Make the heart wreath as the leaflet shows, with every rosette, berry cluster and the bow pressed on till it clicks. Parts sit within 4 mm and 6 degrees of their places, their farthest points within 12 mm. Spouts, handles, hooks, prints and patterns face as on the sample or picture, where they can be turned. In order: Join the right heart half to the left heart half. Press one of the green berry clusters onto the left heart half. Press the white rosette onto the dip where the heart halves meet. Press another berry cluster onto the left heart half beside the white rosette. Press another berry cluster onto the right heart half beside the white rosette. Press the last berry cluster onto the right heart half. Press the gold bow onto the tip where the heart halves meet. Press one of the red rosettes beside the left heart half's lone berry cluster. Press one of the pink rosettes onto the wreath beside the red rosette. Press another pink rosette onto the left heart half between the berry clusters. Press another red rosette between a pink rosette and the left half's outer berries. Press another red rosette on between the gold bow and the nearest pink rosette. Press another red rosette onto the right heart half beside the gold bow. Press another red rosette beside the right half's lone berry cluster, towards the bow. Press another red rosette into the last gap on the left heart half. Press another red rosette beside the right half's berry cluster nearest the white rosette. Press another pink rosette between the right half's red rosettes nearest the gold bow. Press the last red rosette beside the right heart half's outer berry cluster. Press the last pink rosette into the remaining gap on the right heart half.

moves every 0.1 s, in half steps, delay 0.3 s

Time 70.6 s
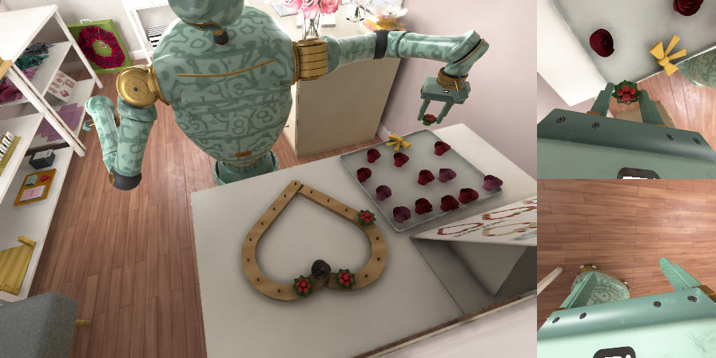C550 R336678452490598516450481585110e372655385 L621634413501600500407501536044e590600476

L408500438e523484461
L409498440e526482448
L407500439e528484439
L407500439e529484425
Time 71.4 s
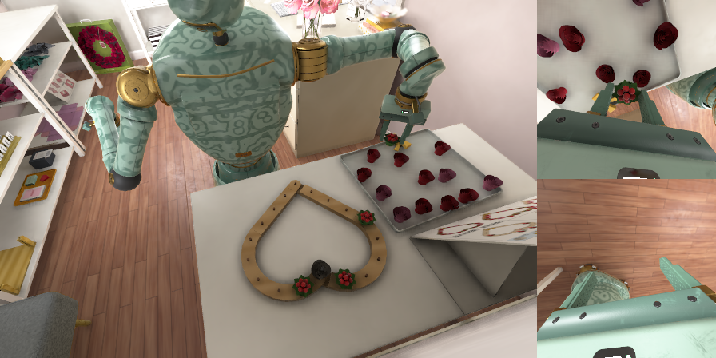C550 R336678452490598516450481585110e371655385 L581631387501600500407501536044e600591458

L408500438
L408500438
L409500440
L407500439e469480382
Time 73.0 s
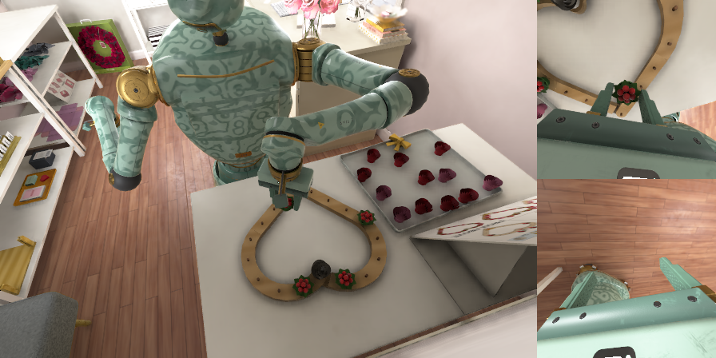C550 R336678452490598516450481584110e371655385 L500632335500600502407500536044e567579368

L438508456
L465516474
L487520489
L499512496
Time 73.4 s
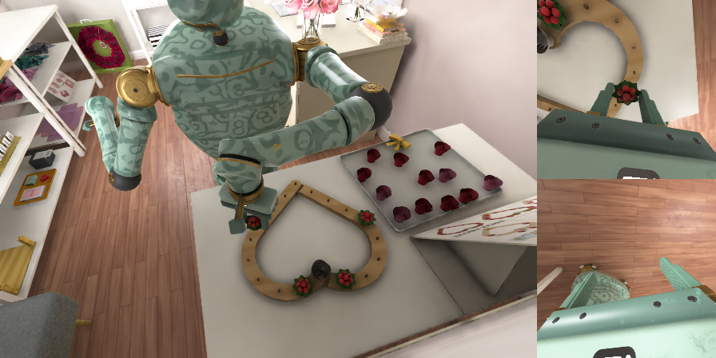C550 R336678452490598516450481584110e372655385 L482632323501600501407500536044e547580359

hold
L500500500
hold
hold
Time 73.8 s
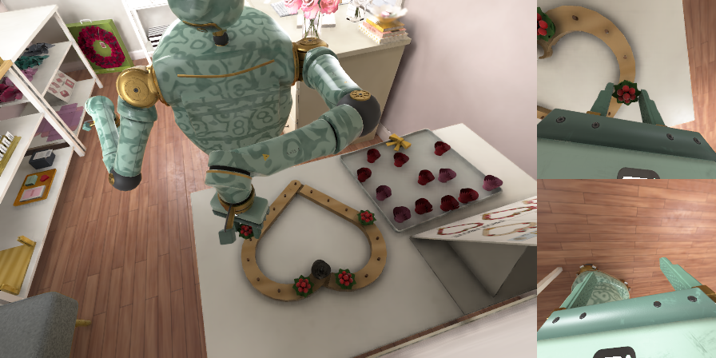C550 R336678452490598516450481584110e372655385 L479635320500600500407500536044e541583357

hold
L500508506
L501518512
L502524510
L502526508500500502500
L501526504
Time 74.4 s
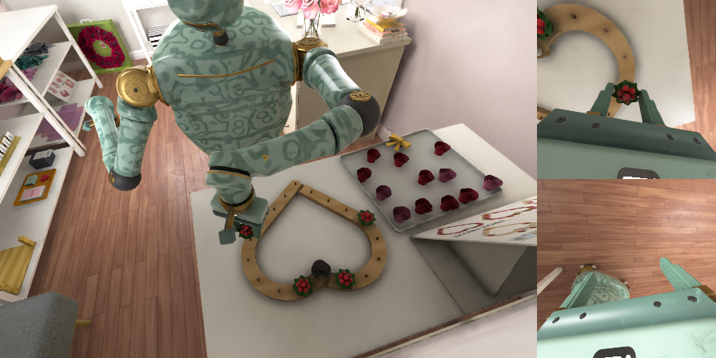C550 R336678452490598516450481585110e372655385 L479637321500600500407500536044e541583357

L500524502
L498520500
L499518502
L500522502
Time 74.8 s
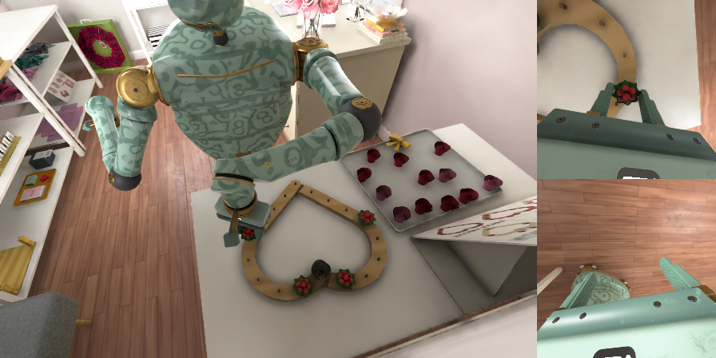C550 R336678452490598516450481584110e372655385 L479643322500600500407500536044e543587357

L500524502
L500514500
L500514502
hold
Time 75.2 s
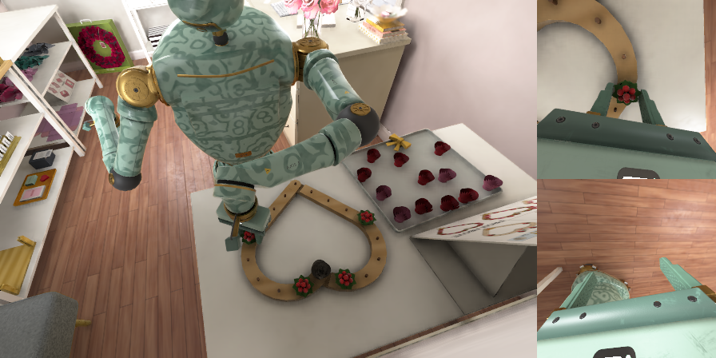C550 R336678452490598516450481585110e372655385 L479647322500600500407500536044e543590357

hold
L500504502502500500514
L500498500502500500518
hold
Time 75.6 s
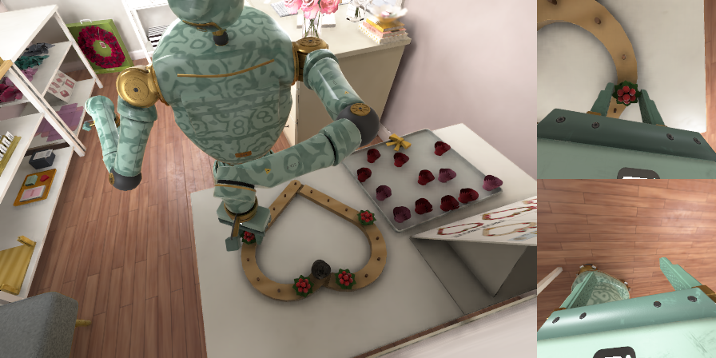C550 R336678452490598516450481584110e372655385 L479647322499600500407500536044e543591357

L500494502
L500486502
L500476500
L500468500
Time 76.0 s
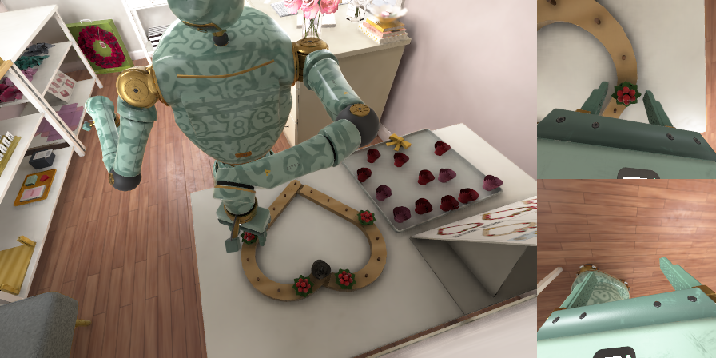C550 R336678452490598516450481584110e371655385 L479647322500600501407500536062e542590357

L500466500
L500476500
hold
hold
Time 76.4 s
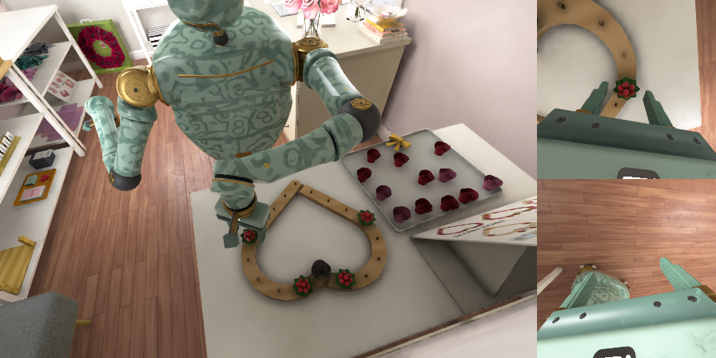C550 R336678452490598516450481585110e371655385 L479642322500600500407500536062e542587357

L502500500500500500460
L500500502500500500460
L500500502500500500461
hold
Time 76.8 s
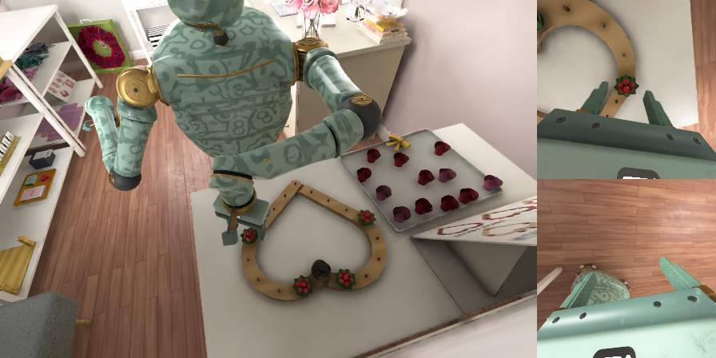C550 R336678452490598516450481584110e372655385 L479640322500600501407500536060e542585357

hold
L500502500
L500504500
L500510500
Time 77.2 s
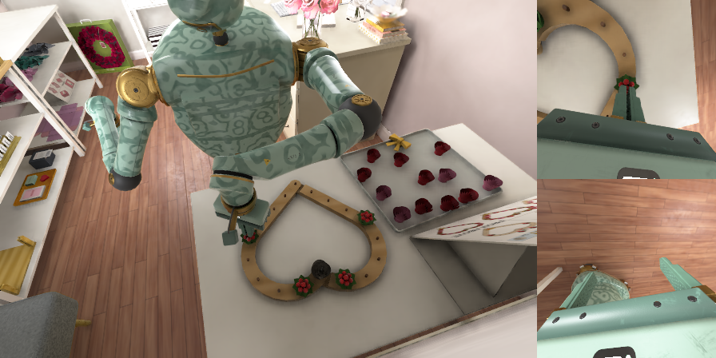C550 R336678452490598516450481584110e372655385 L479640322500600501407500536003e542585357

L500514502
L500516502
L500522502
L500528502
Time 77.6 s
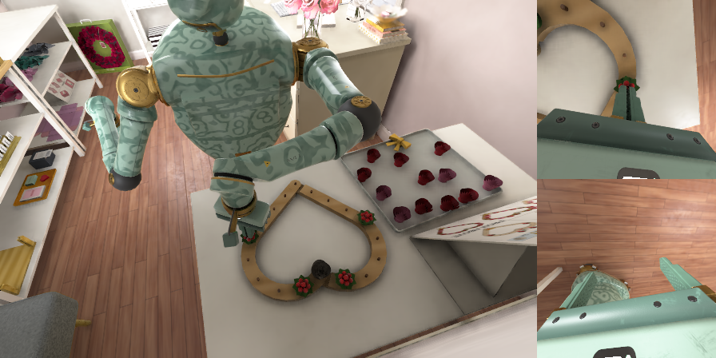C550 R336678452490598516450481585110e372655385 L479641322500600500407500536003e542586357

L500534502
hold
hold
L500534502502500500500
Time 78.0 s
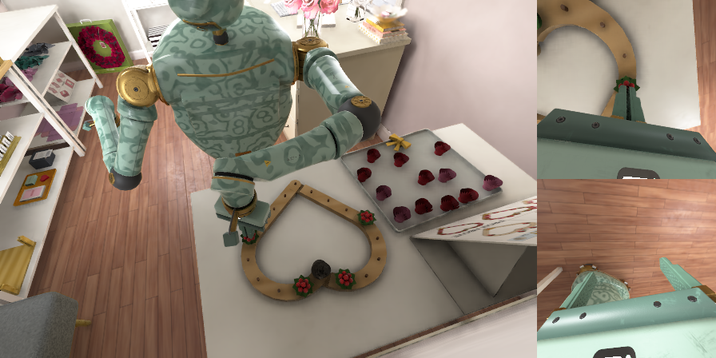C550 R336678452490598516450481585110e372655385 L479642322499600499407500536003e543587357

hold
hold
L500516502e502516500
L500500502
L500486502500502500500
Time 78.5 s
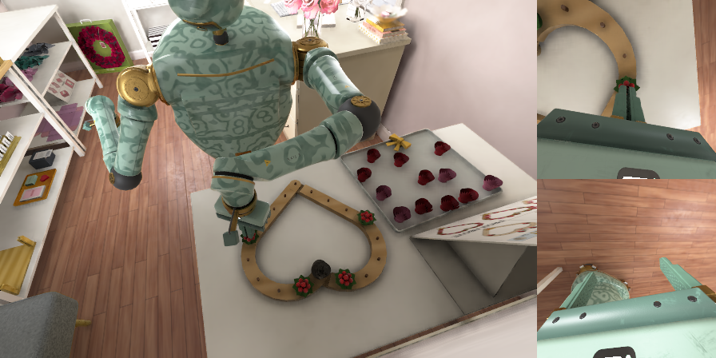C550 R336678452490598516450481585110e372655385 L479642322500600499407500536003e543587357

L504472507500504500540
L524462521500506500540
L547462534500508500540
L572476548500510500540
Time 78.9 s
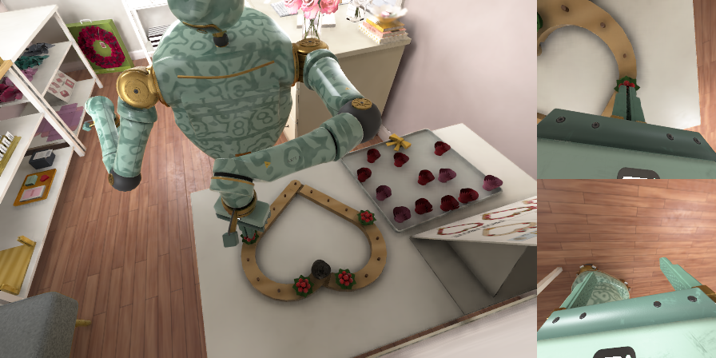C550 R336678452490598516450481585110e371655385 L479641322500600500407500537003e543587357

L585490559502512500540
L590498564502512500540
L590500564502512500540e594512555
L590500564502512500500
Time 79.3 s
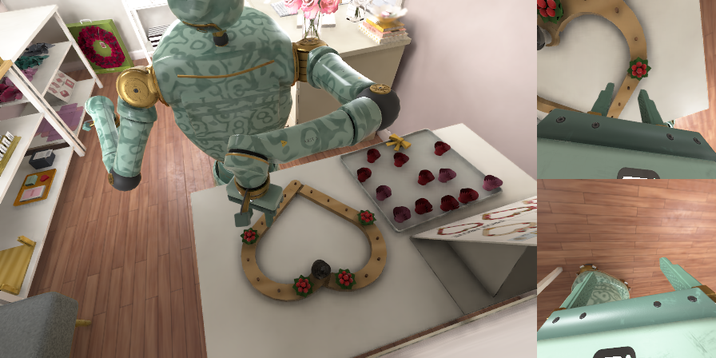C550 R336678452490598516450481585110e371655385 L489634329500600499409500542043e554582361

L590500564502512500500
L588500565502512500500
L589500567502512500500
L590500564502512500500
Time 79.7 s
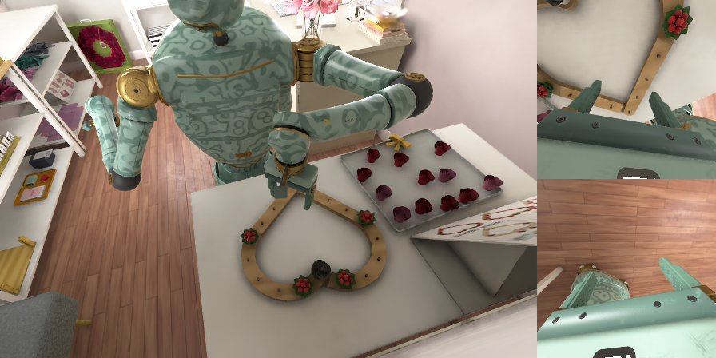C550 R336678452490598516450481585110e371655385 L508634342500600499414500550084e574583373

L590500564502512500500
L590500564502512500500
L590500564502512500500
L590498564502512500500
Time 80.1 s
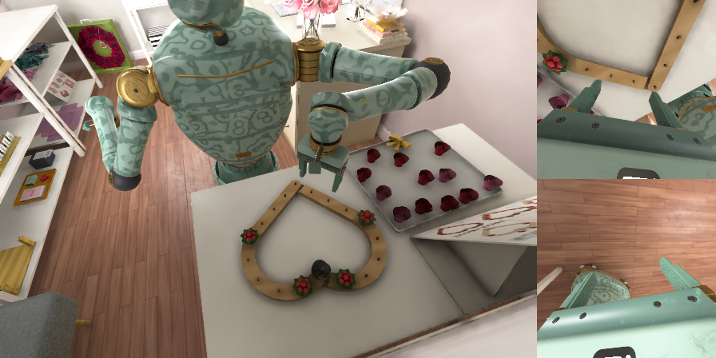C550 R336678452490598516450481585110e371655385 L528634356499600499419500558084e591585392

L590498564502512500500
L590500564502512500500
L590500564501512498500
L588500565502512500500
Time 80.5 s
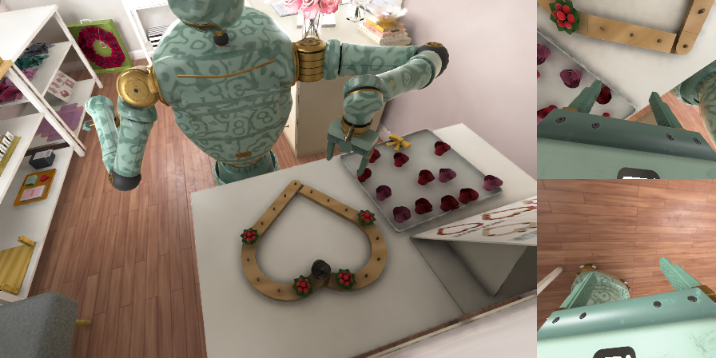C550 R336678452490598516450481585110e371655385 L548634369499600499424500565084e602587418

L590500564500512500500
L590500564500512498500
L590500564501512498500
L590502564502512500500e465514583
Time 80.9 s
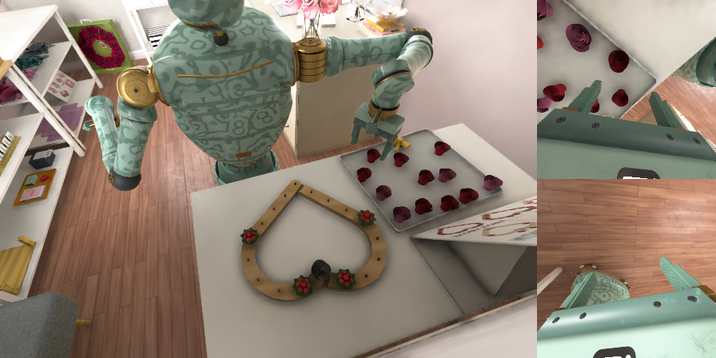C550 R336678452490598516450481585110e371655385 L568634383499600500431499572084e603589446

L588506563500512500500e464520571
L578516555500510500500e469522557
L562526544502508500500e477520539
L542524529501506498500e485516522
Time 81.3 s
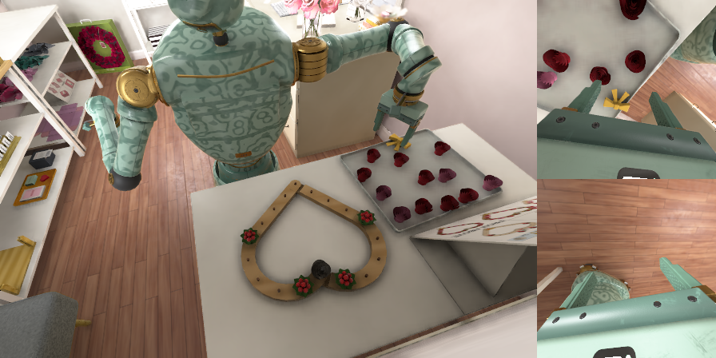C550 R336678452490598516450481585110e371655385 L587634396499600500437500578084e596590468

L525516517
L511508510
L503502503500500500500
L500500500
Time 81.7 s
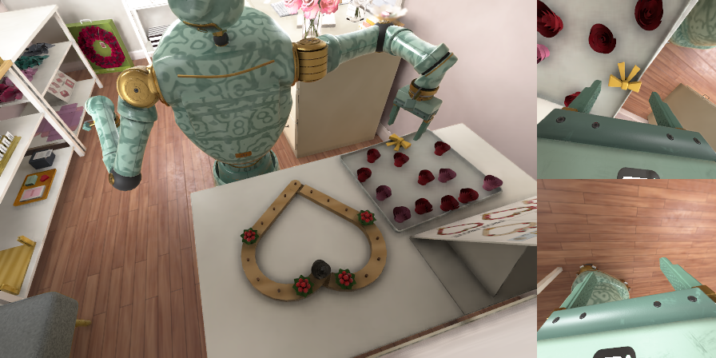C550 R336678452490598516450481584110e371655385 L601638406499600500443500582084e591595477

hold
hold
L502520500
L501542498500502500500
L501546498e498522500
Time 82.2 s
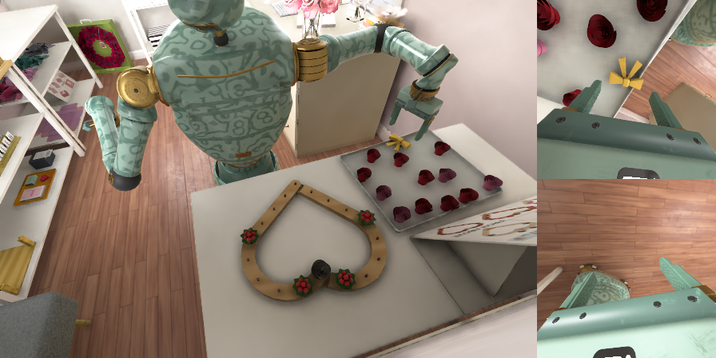C550 R336678452490598516450481585110e371655385 L602639407500600500443500582084e590595478

L500540500
L500528502
L500516502500500498471
hold
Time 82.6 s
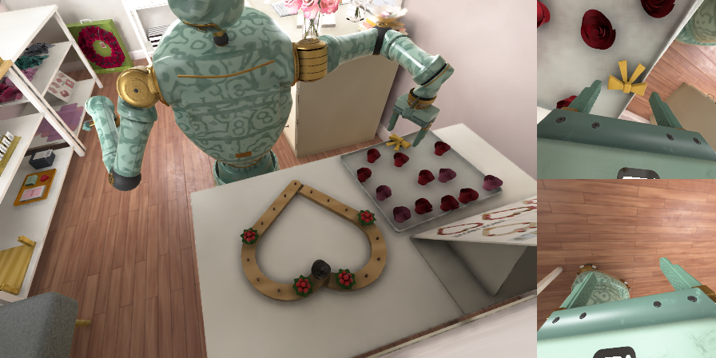C550 R336678452490598516450481585110e371655385 L603647406500600500444499583084e590598477

L498498500
hold
hold
hold
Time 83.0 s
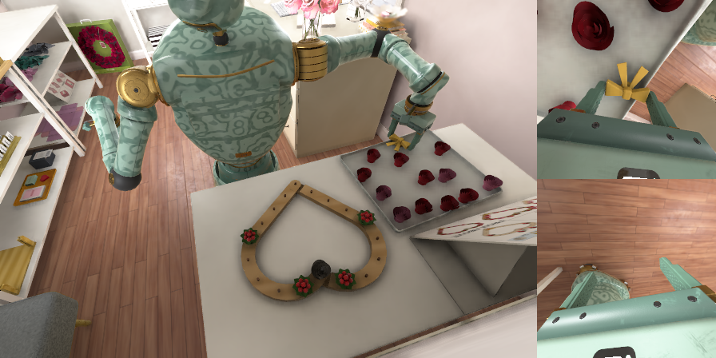C550 R336678452490598516450481584110e371655385 L603651407500600500444500583068e589599478

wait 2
L500486500
L500470500
L500444500500506502500
L495424495500516502500e510480489
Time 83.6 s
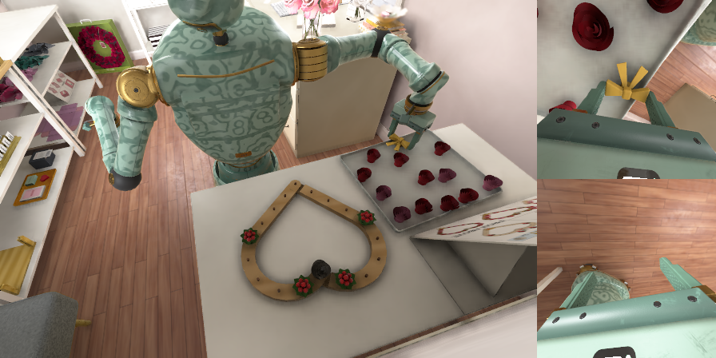C550 R336678452490598516450481584110e371655385 L603650407500600500444500583068e589599478

L470428479500534500500e517482477
L443442461500552500500e525482461
L425468446500558500500e532486445
L414490437500558502500e536490429
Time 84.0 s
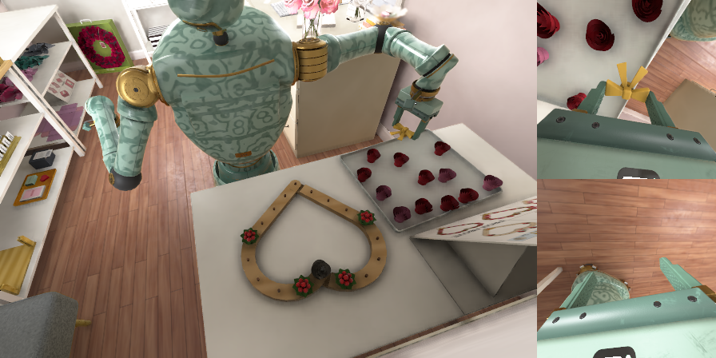C550 R336678452490598516450481585110e372655385 L601637406500600500451500587068e590595477

L412498437500560502500
L410500438499560502500
L408500438499560502500
L407500441499560502500
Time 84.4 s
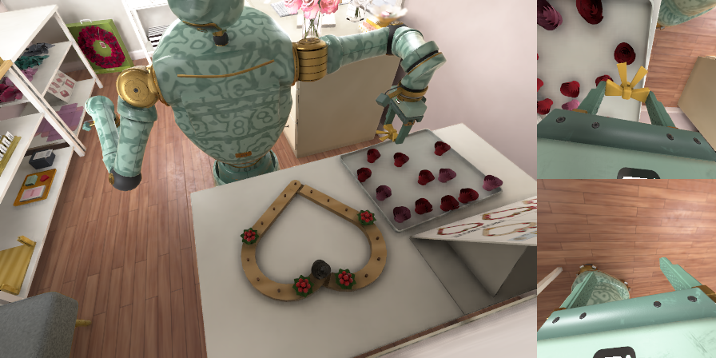C550 R336678452490598516450481584110e372655385 L585631394501600501493499600068e597592465

L406500443499560502500
L403498448499560502500
L400498455499558502500e492478378
L397500460500558500500
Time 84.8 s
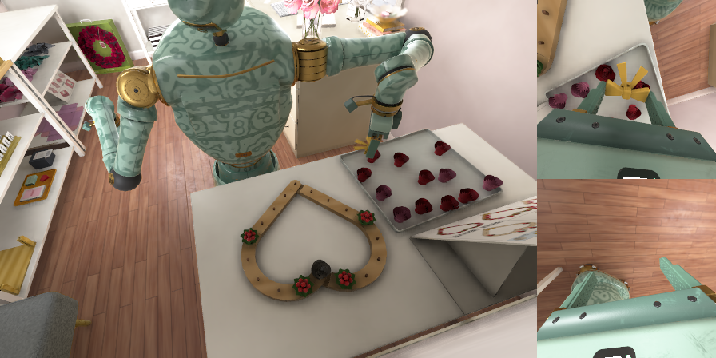C550 R336678452490598516450481584110e371655385 L564631381501600500538499593068e603589444

L395500468500560500500
L391500477499560502500
L391500484499560504500
L394500487499558502500
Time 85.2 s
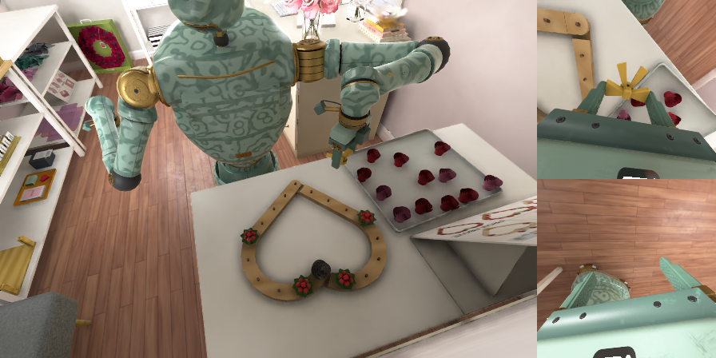C550 R336678452490598516450481585110e371655385 L542631371501600500574499567068e602584416

L405504493500552502500
L422508495500542502500
L456516497499524502500
L483520498
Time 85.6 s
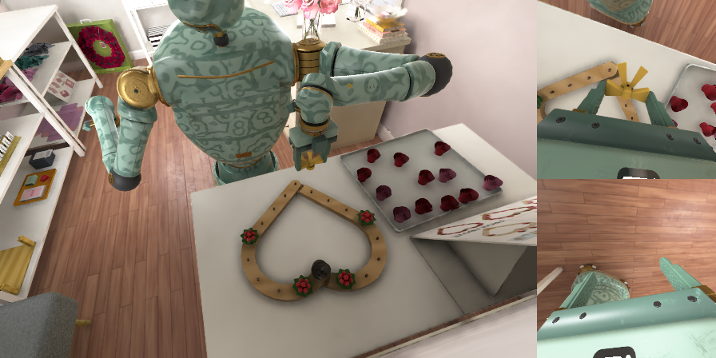C550 R336678452490598516450481584110e371655385 L519632368501600500596499528068e590582390

L498514500
hold
hold
hold
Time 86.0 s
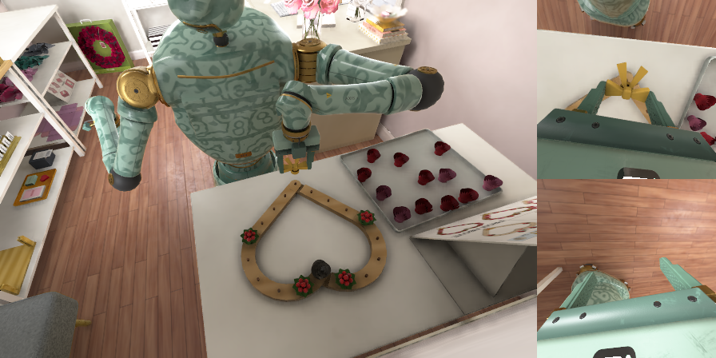C550 R336678452490598516450481584110e371655385 L511635368500600500599500513068e582585380

hold
L501508496
L502518493500498498500
L502526493
L501530496500500500500
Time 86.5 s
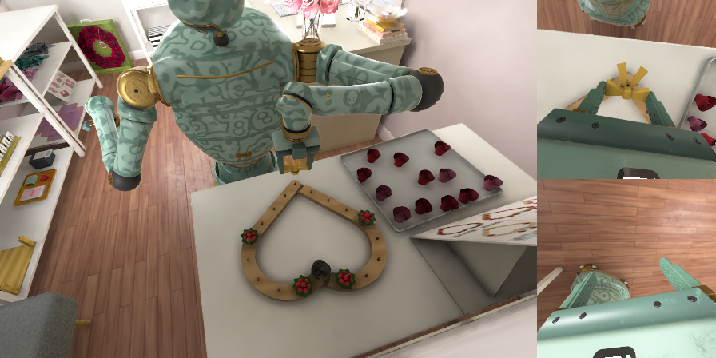C550 R336678452490598516450481585110e371655385 L511636367500600500599500514068e582585380

L502528500
L500524502
L500520502
L500518500
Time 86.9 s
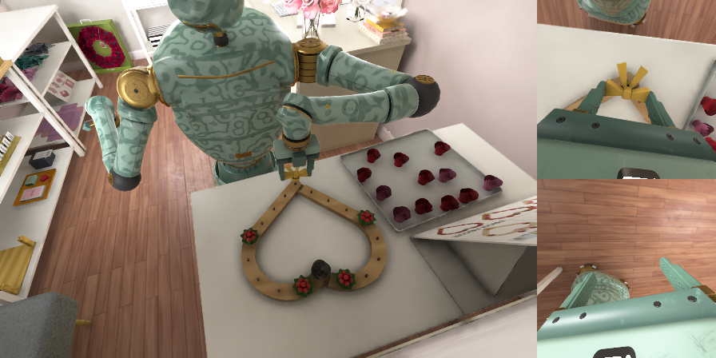C550 R336678452490598516450481585110e371655385 L511642366500600500599500514068e582589379

L500522500
L500524502
L500516502
hold
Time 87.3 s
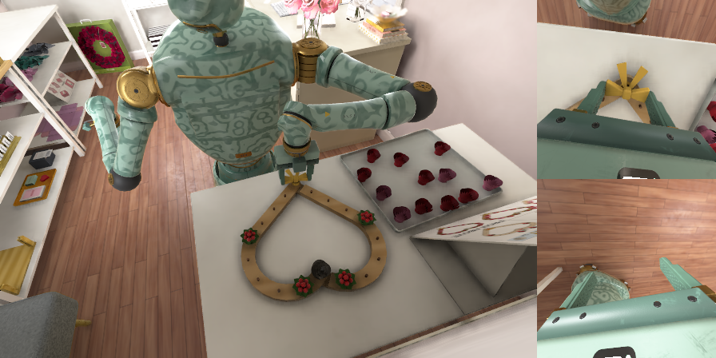C550 R336678452490598516450481585110e371655385 L511646366500600500599500514068e582593380

hold
L500504500502500500513
L500498500502500500517
hold
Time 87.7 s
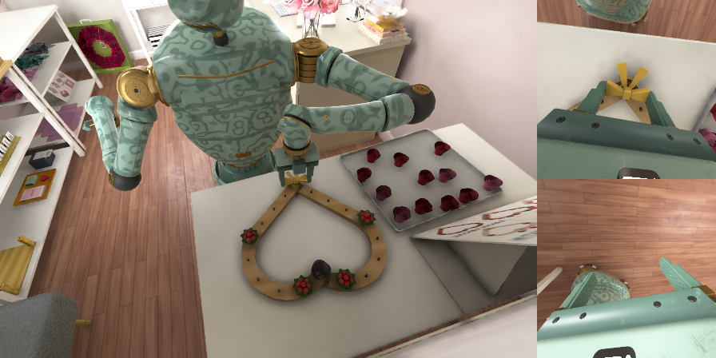C550 R336678452490598516450481585110e371655385 L511648366500600499599500514068e583595380

L500494502
L500488502
L500476500500498500500
L502452500500490500500
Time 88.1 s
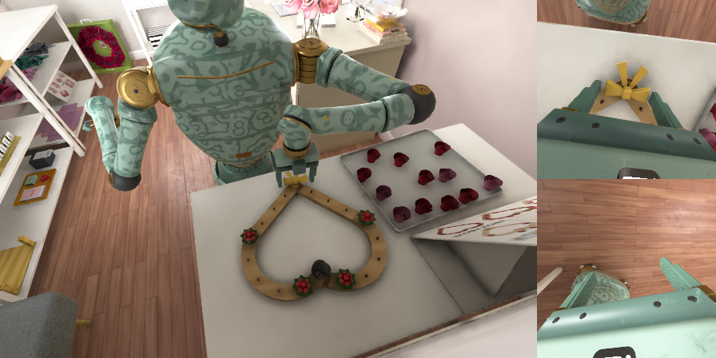C550 R336678452490598516450481585110e371655385 L511648366501600500599499514085e582595380

L513436501500478500478
L543446506500462500500
L574464508500450500500
L593482510500444500500
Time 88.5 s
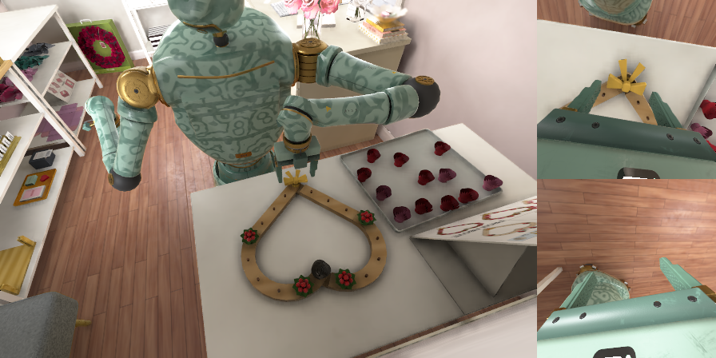C550 R336678452490598516450481585110e371655385 L512640366500600500598500520081e583590380

L597494511500444500500
L599500510501444498500
L599502510501444498500
L599504510500442498500
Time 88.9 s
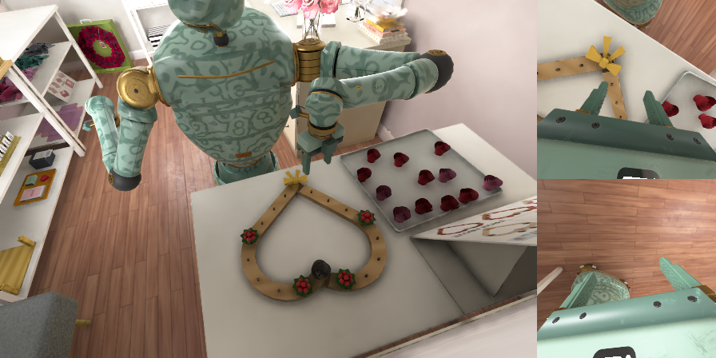C550 R336678452490598516450481584110e371655385 L526633367500600500586500550063e593583395

L596510511500444498500
L581518509501452498500
L564524507501462498500
L542522504500476498500
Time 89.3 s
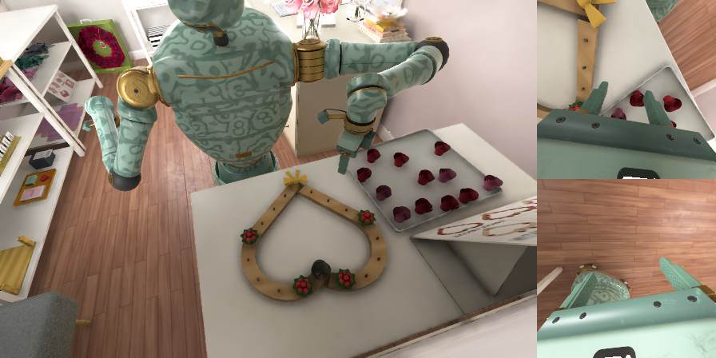C550 R336678452490598516450481585110e371655385 L550634369500600500553500585063e602585417

L524516504500486498500
L511508501
hold
hold
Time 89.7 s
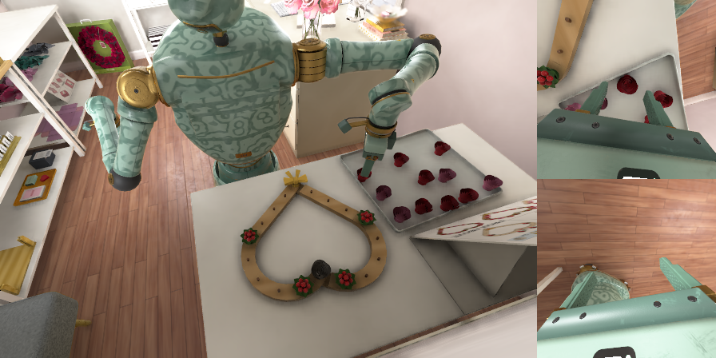C550 R336678452490598516450481585110e371655385 L562638371500600500530500595063e604588430

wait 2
L499520502
L499542502
L499546502
L500538500
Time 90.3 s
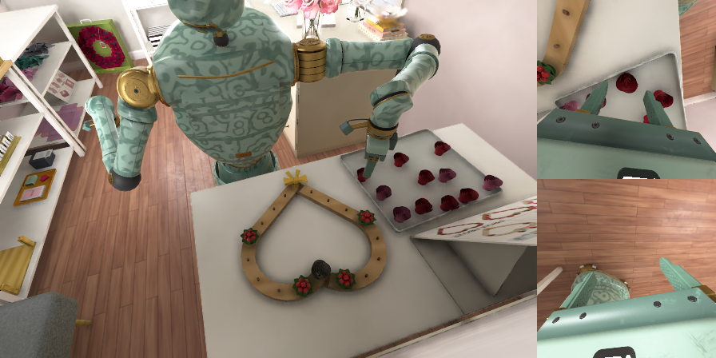C550 R336678452490598516450481585110e371655385 L563639371501600500529500596063e604588430

L500526500
L500516502500500502471
hold
L500498500
